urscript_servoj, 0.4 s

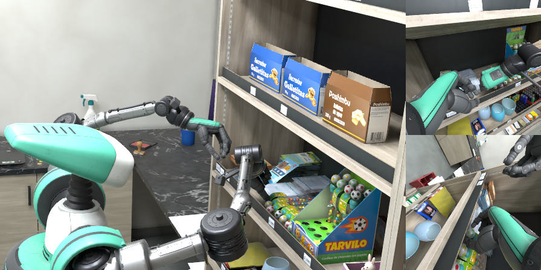R joints 112 15 -84 76 91 -57 -31, 580 98 22, 56 -5 -82, 8 100 -1, 17, tips 15 25 125, 15 68 126, 6 44 74, -10 40 66, -21 39 59. L joints -8 109 43 112 118 -46 38, 472 196 124, 20 -56 -81, -95 10 -30, 5, tips 15 -37 125, 21 -57 125, 4 -57 125, -13 -57 122, -28 -60 109. Torso joints 295. Base. Camera -201 -1465 745, 33 89 -30, 94 -33 5
servoj([1.9544, 0.2628, -1.4728, 1.3253, 1.5879, -0.9936, -0.5497]) # right
rq_move(211) # right
set_thumb([0.015, 0.025, 0.125]) # right
set_index([0.015, 0.068, 0.126]) # right
set_middle([0.006, 0.044, 0.074]) # right
set_ring([-0.010, 0.040, 0.066]) # right
set_little([-0.021, 0.039, 0.059]) # right
servoj([-0.1421, 1.9047, 0.7559, 1.9611, 2.0549, -0.8054, 0.6583]) # left
rq_move(241) # left
set_thumb([0.015, -0.037, 0.125]) # left
set_index([0.021, -0.057, 0.125]) # left
set_middle([0.004, -0.057, 0.125]) # left
set_ring([-0.013, -0.057, 0.122]) # left
set_little([-0.028, -0.060, 0.109]) # left
set_torso([0.295])
set_base([0.000, 0.000, 0.0000])

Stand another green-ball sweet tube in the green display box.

servoj([1.9530, 0.2617, -1.4719, 1.3212, 1.5881, -0.9936, -0.5533]) # right
rq_move(225) # right
set_thumb([0.015, 0.030, 0.125]) # right
set_index([0.015, 0.064, 0.126]) # right
set_thumb([0.015, -0.037, 0.124]) # left
set_little([-0.028, -0.059, 0.109]) # left
